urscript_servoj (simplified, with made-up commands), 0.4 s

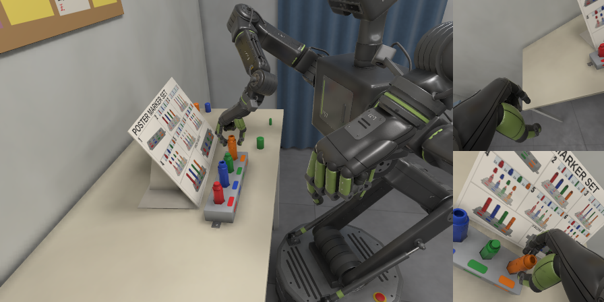R joints 128 24 -118 129 80 -82 126, 394 -98 106, 0 -1 -100, 91 -41 0, 33, tips 15 23 124, 24 71 126, 7 70 125, -10 40 65, -21 39 59. L joints 130 88 -79 108 98 -102 18, 340 430 301, 0 0 -100, -100 9 0, 27, tips 15 -17 125, 15 -75 125, 6 -44 74, -10 -41 66, -21 -39 59. Torso joints 278. Base. Camera 544 728 599, -13 -84 -53, -98 20 -8
right: servoj([2.2333, 0.4177, -2.0509, 2.2583, 1.3916, -1.4318, 2.2012])
right: rq_move(169)
right: set_thumb([0.015, 0.023, 0.124])
right: set_index([0.024, 0.071, 0.126])
right: set_middle([0.007, 0.070, 0.125])
right: set_ring([-0.010, 0.040, 0.065])
right: set_little([-0.021, 0.039, 0.059])
left: servoj([2.2760, 1.5378, -1.3852, 1.8924, 1.7048, -1.7875, 0.3090])
left: rq_move(182)
left: set_thumb([0.015, -0.017, 0.125])
left: set_index([0.015, -0.075, 0.125])
left: set_middle([0.006, -0.044, 0.074])
left: set_ring([-0.010, -0.041, 0.066])
left: set_little([-0.021, -0.039, 0.059])
set_torso([0.278])
set_base([0.000, 0.000, 0.0000])

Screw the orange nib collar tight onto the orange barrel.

right: servoj([2.2296, 0.7449, -2.1071, 2.3378, 1.2196, -0.9650, 1.3404])
right: rq_move(168)
right: set_ring([-0.010, 0.040, 0.066])
right: set_little([-0.021, 0.040, 0.060])
left: servoj([2.2753, 1.5391, -1.3856, 1.8903, 1.7040, -1.7874, 0.3059])
left: set_index([0.015, -0.076, 0.125])
left: set_ring([-0.010, -0.041, 0.065])
set_base([0.000, 0.000, -0.0003])
